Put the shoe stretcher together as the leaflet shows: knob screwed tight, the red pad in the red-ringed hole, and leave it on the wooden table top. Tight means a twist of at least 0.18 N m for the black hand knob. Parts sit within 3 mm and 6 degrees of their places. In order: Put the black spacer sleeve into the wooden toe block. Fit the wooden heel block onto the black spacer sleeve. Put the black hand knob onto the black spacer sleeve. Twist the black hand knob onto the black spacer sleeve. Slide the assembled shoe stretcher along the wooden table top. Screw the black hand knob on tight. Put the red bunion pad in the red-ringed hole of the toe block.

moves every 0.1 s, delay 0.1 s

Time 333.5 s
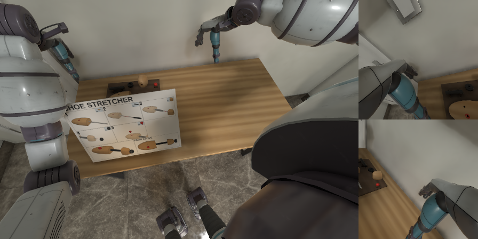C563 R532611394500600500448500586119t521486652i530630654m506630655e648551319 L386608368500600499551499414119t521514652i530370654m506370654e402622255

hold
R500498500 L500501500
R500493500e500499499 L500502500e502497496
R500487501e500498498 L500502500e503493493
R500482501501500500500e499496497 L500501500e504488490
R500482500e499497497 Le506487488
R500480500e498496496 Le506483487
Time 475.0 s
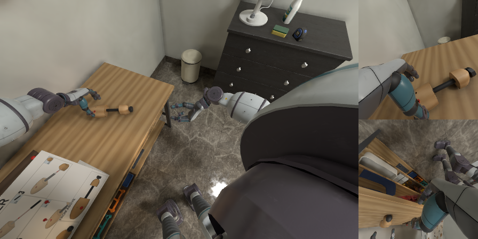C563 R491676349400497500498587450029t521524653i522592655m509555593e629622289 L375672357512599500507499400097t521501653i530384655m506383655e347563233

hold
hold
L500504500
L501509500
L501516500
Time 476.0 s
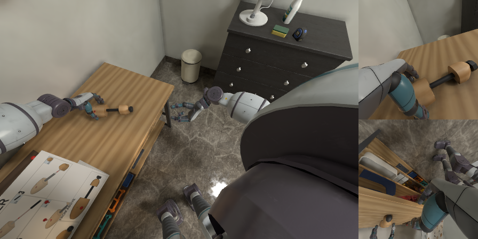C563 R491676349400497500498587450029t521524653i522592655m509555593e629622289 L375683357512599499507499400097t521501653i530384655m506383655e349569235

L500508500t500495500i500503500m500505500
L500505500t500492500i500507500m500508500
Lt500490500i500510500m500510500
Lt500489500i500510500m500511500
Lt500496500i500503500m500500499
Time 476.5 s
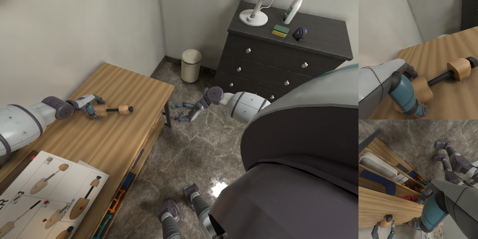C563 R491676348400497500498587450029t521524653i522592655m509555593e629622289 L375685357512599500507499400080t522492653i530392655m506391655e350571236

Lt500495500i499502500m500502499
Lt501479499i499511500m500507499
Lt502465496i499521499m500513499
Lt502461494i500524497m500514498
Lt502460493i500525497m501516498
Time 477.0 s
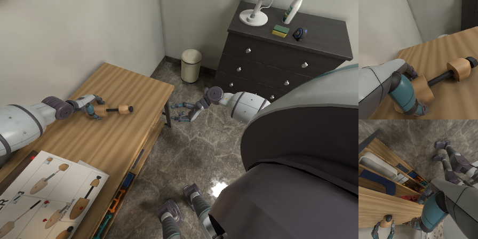C563 R491676348400497500498587450029t521524653i522592655m509555593e629622289 L376685357512599500507499400076t522490653i530394655m505393655e350571236

Lt502460493i500525497
hold
hold
R501501502 L502500503500501500500
R501502504501501500500 L505500506
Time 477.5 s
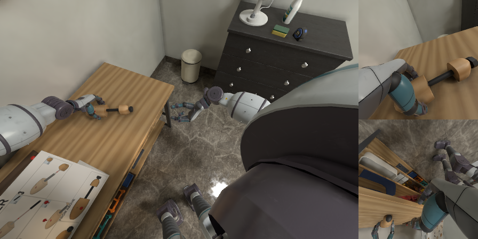C563 R491676348400497500498587450029t521524653i522592655m509555593e629622289 L375685357512599499507499400075t522489653i530395655m506393655e350570237

R502503507502502499500 L509501511500502500500
R503504510504503499500 L512501515500503500500
R504505513505503499500 L516501519500504500500
R505507514505504499500 L519501522500504500500
R505507516506504499500 L522501524500505500500
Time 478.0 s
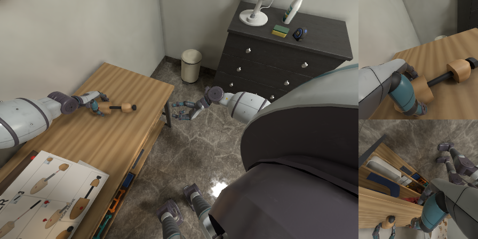C563 R492678353400498504497589455029t521524653i522592655m509555593e629622289 L381685364512599498502498400075t520489653i530395655m506393655e352571243

R505507516506504499500 L523501524501505500500e513501526
R505506516506504499500 L525501522501504500500t504460493m500516498
R505506514505504499500 L527501520500504500500
R504507514505504499500 L530501517500504500500
R504506513505504499500 L532501516500504500500
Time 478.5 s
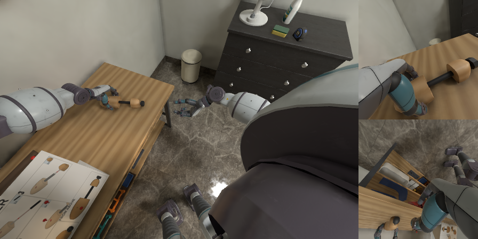C563 R495681361401499510496593465029t521524653i522592655m509555593e629623288 L393685375512599497494498400075t521489653i530395655m506393655e359572255

R504505513505504499500 L534501514500504500500e513503519
R504505511505504499500 L535501513500504500500e514502519
R503505510504503499500 L534501511500503500500e513502516
R503504508503502499500 L534500508500503499500e511504513
R502503506502502499500 L534500504500503499500e509505510
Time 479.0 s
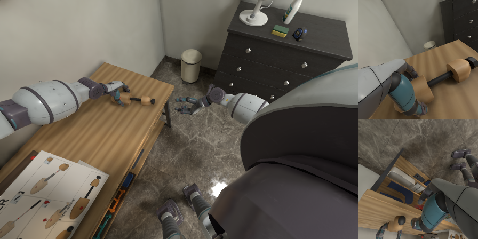C563 R496684367401499516495596473029t521524653i522592655m509555593e628624287 L410685382512599497487498401075t521489653i530395655m506393655e365573265

L532500501e507505507
R500500501 L531500499501501500500e506505506
L529500497501501500500e505505504
R500500501 L526500496500501500500e505506502
L522500497
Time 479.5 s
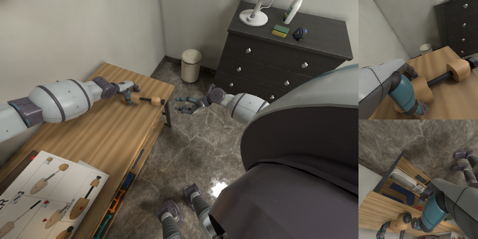C563 R497684369401500517495596474029t521524653i522592655m509555593e628624287 L426685381512599497484499401075t521489653i530395655m506393655e369576268

L518500498
L513500498t505460493
L508500498
L505500499
L503500499
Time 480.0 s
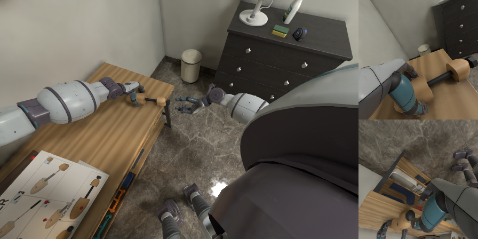C563 R497685369401500517495596474029t521524653i522592655m509555593e627624287 L433686380512599496484498401075t522489653i530395655m506393655e371579269

hold
hold
hold
R497500500505500500500
R494500501511500499500
R490501501517500497500e497507492
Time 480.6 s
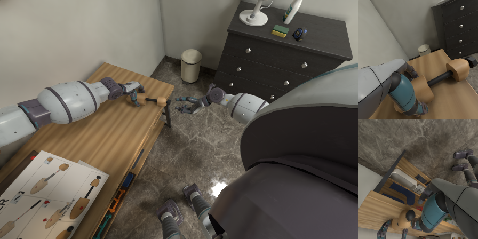C563 R496685369401499517495597476029t521524653i522592655m509555593e627624287 L433686380512599496484498401075t523489653i530395655m506393655e371579269

R488501502522500496500e495508491 Lt502460493m500515498
R486501502524499496500e493510489
R486499503522500496500
R487501503515500497500
R487501502507500499500
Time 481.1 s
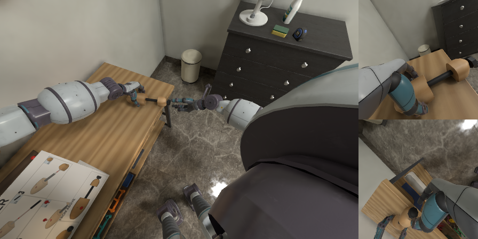C563 R490685370401499515501599512029t521524653i522592655m509555593e625628283 L433686380512599496484498401075t523489654i530395655m506393655e371579269

R489500502
R493500501499501500500t500503500i500498500
R496500501497501500500t500507500i501495500
R498500501496500501500t500510500i501491500
R498500501495500501500t500511500i501490500
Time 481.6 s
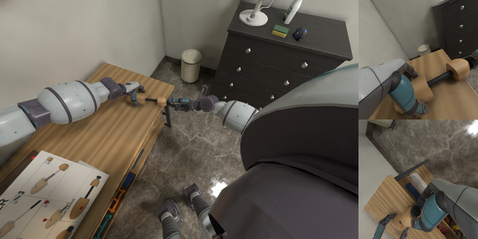C563 R486685371401499516502599516025t522527653i522590655m509555593e621631283 L433686380512599496484498401075t523489654i530395655m506393655e371579269

R499500501493500501500t500501500i500499500
R499500500484500502500t501506498i501494498m500499498 Lt501460493
R499501500473500504500t502515495i502485495m500499496
R500501501459500507500t503522494i503480494
R500500501449500509500m500500496
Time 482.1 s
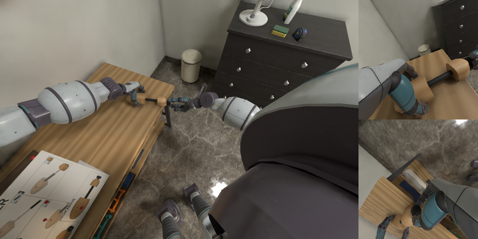C563 R485685371401499516498600493016t521532653i523583654m509554591e620630288 L433686380512599496484498401075t522489653i530395655m506393655e371579269

R500499501443499510500t504524494i503481495m500500496 L500500501
R500499500442498510500m500500496e468511525
R500499501441498510500m500500496
R500500500441498511500m500500496
R500500501442499511500
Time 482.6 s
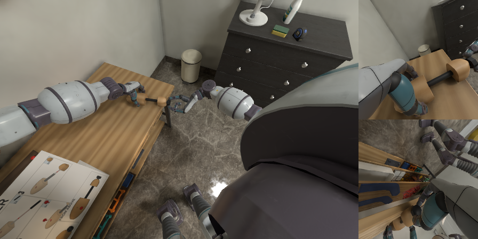C563 R485684371401500517485550415015t520533653i524582654m509554584e608633299 L433686380512599496484498401075t522489653i530395655m506393655e371579269

R500501500442499511500m500500496
R500501500442499510500
R499501500442499511500
R499501499442500511500t505522494i502480494m500502499
R500501499442500511500
